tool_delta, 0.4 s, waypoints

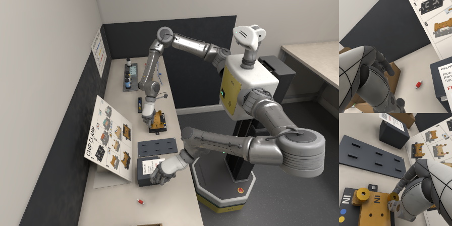R -133 839 818, 1 100 0, -30 0 -95, 5, tips 17 38 132, 17 69 134, 7 49 67, -11 47 60. L -51 748 397, -30 94 -16, 83 34 45, 34, tips 14 -16 125, 16 -86 127, 7 -47 80, -11 -43 71. Base. Camera 891, -2 67 74, 100 2 0

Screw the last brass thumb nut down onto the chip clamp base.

R499503498500499500495t500499500i500501500m500500500r500500500 L499500500500500500501t500501500i500500500m500500500r500500500 B500500500
